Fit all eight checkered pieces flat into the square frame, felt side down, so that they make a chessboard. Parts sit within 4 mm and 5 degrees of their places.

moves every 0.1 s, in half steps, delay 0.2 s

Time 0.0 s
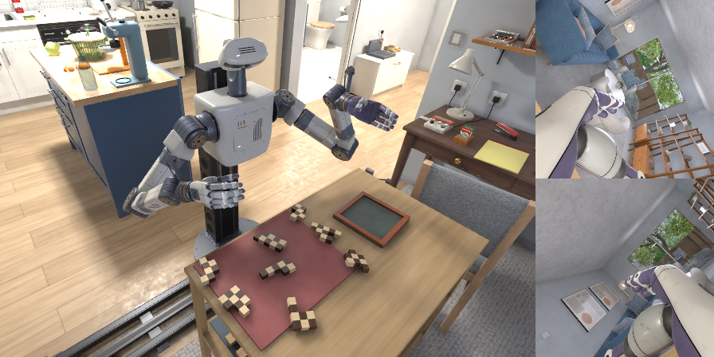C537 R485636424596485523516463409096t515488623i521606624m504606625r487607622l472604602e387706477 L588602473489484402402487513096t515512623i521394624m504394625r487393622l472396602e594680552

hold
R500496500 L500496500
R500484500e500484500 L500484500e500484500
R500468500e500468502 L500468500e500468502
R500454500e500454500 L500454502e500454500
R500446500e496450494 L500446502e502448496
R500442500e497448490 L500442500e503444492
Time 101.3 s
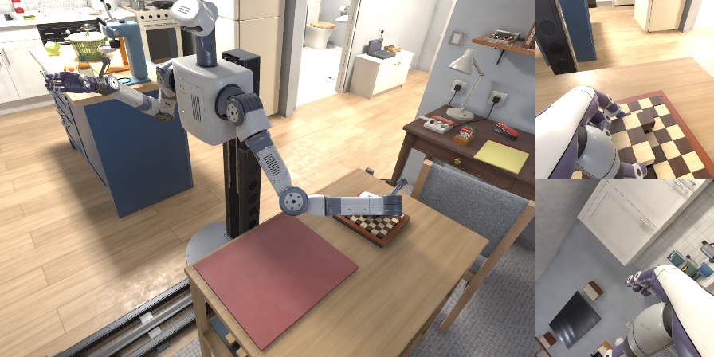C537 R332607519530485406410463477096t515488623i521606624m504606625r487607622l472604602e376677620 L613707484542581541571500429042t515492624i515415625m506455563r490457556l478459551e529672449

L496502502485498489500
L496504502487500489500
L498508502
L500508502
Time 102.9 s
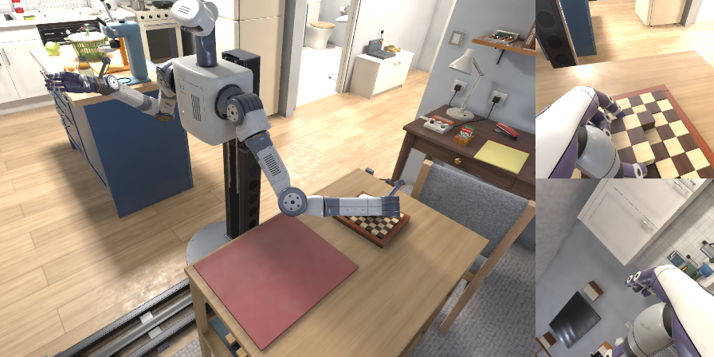C537 R332607519530485406410463477096t515488623i521606624m504606625r487607622l472604602e376677620 L613710484541582540571498430042t515492624i515415625m506455563r490457556l478459551e530672449

hold
Lt500490500i500511500
Lt499500500i500500501
Lt500502500i500498500
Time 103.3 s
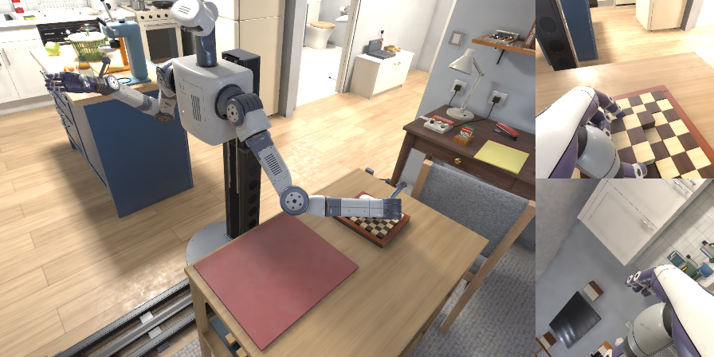C537 R332607519530485406410463477096t515488623i521606624m504606625r487607622l472604602e376677620 L613710484540582540571500430042t515492624i515415625m506455563r490457556l478459551e530672450

Lt500504500i500496500
Lt500505500i500495500m500501503r500501502l500501502
Lt500504500i500496500m500501506r500503503l501503503
Lm500500506r500501505l500502505
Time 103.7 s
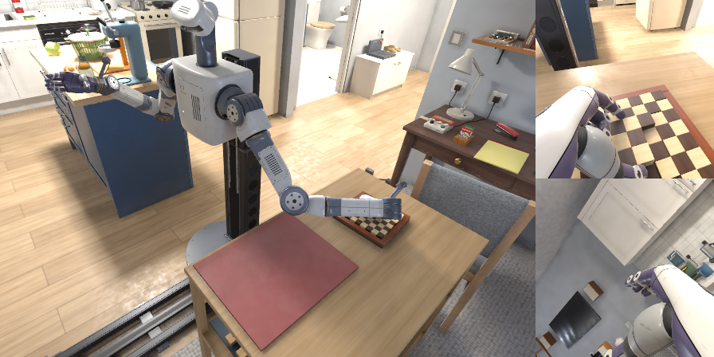C537 R332607519530485406410463477096t515488623i521606624m504606625r487607622l472604602e376677620 L613710484540582540571500430048t515496624i515411626m506455563r490457556l478459551e530672450

Lm500500506r500501503
Lm500501505r500500502l500500502
Lm500501504r500500502l501500502
L500492500r500500502
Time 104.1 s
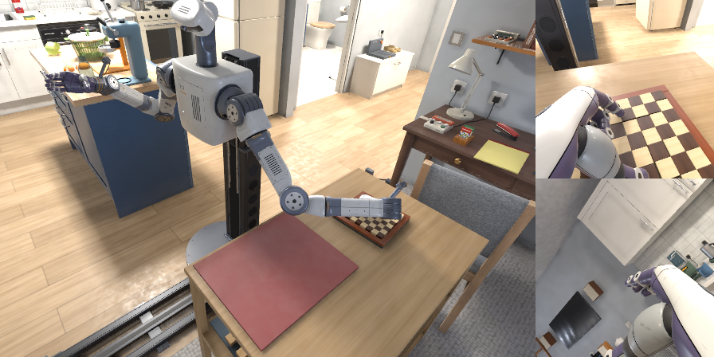C537 R332607519530485406410463477096t515488623i521606624m504606625r487607622l472604602e376677620 L613710484540582540571500430052t515498624i515408626m506456571r490459561l478461556e530672450

L500480500m500500501r500500502l501500502
L500466498r500500502l500500502
L500456498r500500502
L500462500r500500502
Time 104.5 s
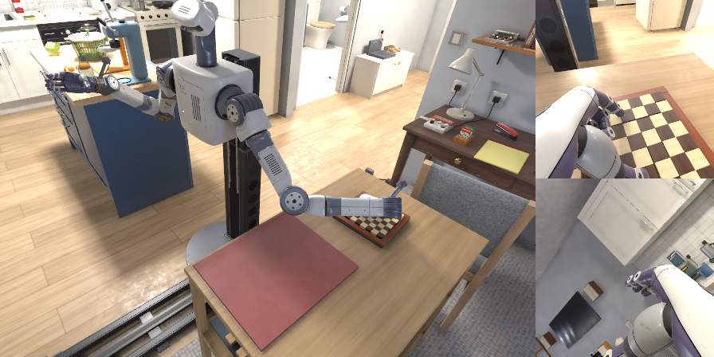C537 R332607519530485406410463477096t515488623i521606624m504606625r487607622l472604602e376677620 L613708484540582540571500430051t515498624i515408626m506457574r490459563l479461558e530671449

L500480502
Lr500501501
hold
hold
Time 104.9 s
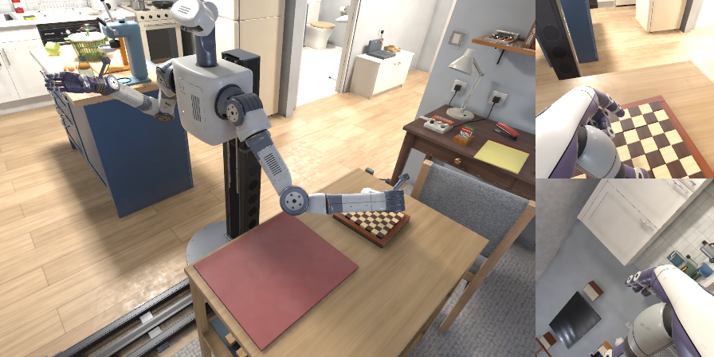C537 R332607519530485406410463477096t515488623i521606624m504606625r487607622l472604602e376677620 L613702484540582540571500430051t515498624i515408626m506457574r490459565l478461559e530671448

L496478498500508500500t500513499i500488498
L492456497498518500500t500514499i500486498
L476436492496528500500
L461428485494534500500
L439434476494538500500
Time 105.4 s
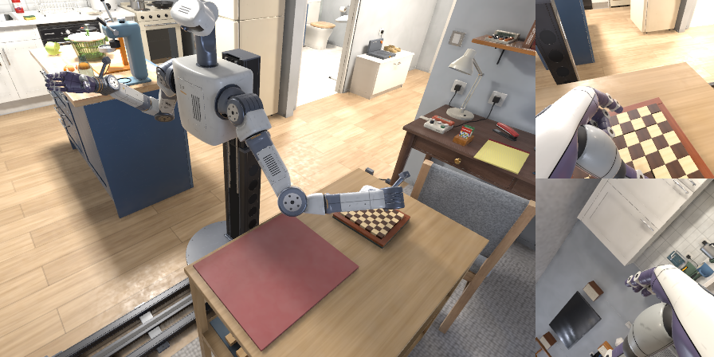C537 R332607519530485406410463477096t515488623i521606624m504606625r487607622l472604602e376677620 L612696484543583536565499424069t515510623i515395624m506457574r490460566l478461559e525673446

L424448469494540500500e406524472
L412462462494540502500e392516467
L410470462494540502500
L412472462496540502500
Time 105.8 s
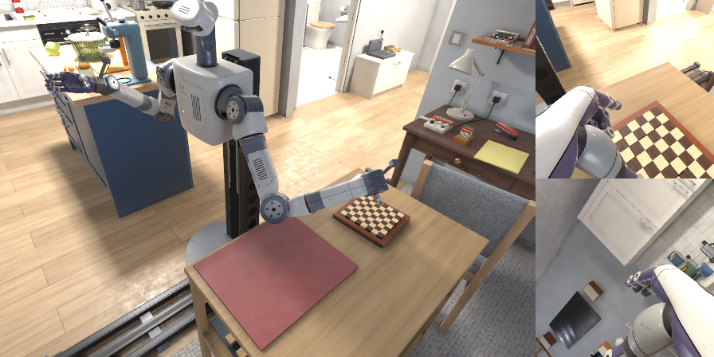C537 R332607519530485406410463477096t515488623i521606624m504606625r487607622l472604602e376677620 L602685479550584521545495411072t515512623i515394624m506457574r490460566l478461559e513677443

L418470465496538502500
L438464474496532502500
L459462483496526502500
L482474493498514502500
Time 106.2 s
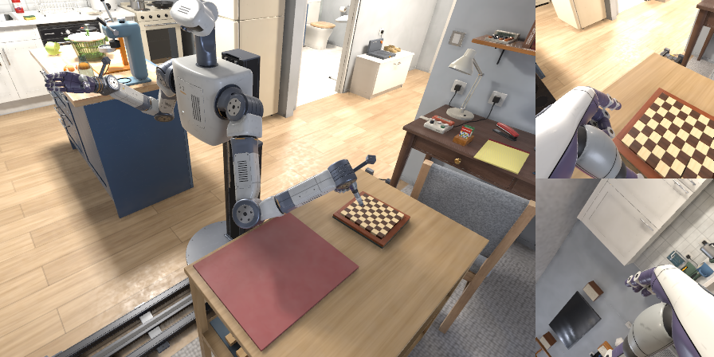C537 R331607519530485406410463477096t515488623i521606624m504606625r487607622l472604602e376677620 L583678469553585502516492402072t515512623i515394624m506457574r490460566l478461559e489680440

hold
hold
hold
L500500500500500500500
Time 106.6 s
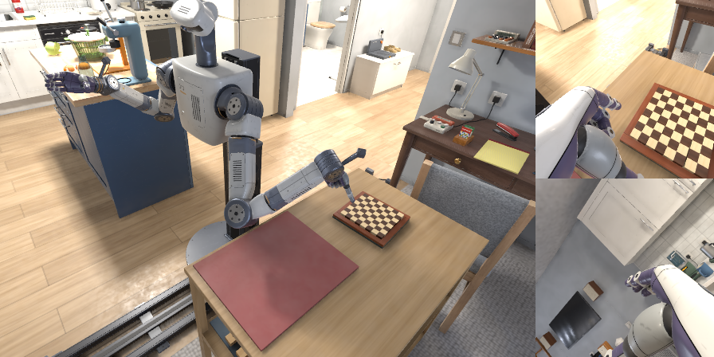C537 R332607519530485406410463477096t515488623i521606624m504606625r487607622l472604602e376677620 L579673468552585496507490401072t515512623i515394624m506457574r490460566l478461559e488679439

hold
hold
hold
hold
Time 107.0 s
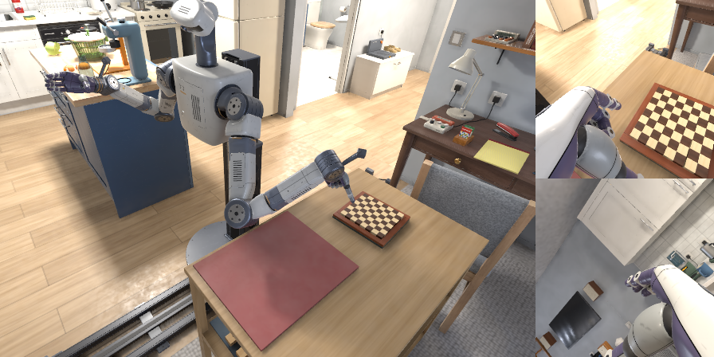C537 R332607519530485406410463477096t515488623i521606624m504606625r487607622l472604602e376677620 L579673468552585496507490401072t515512623i515394624m506457574r490460566l478461559e488679439

hold
hold
hold
hold
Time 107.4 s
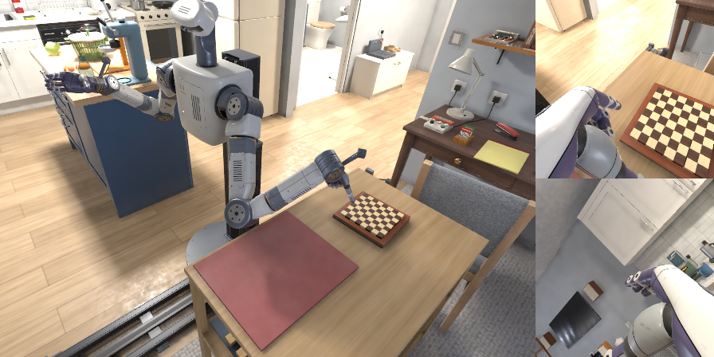C537 R332607519530485406410463477096t515488623i521606624m504606625r487607622l472604602e376677620 L579673468552585496508490401072t515512623i515394624m506457574r490460566l478461559e488679439

done
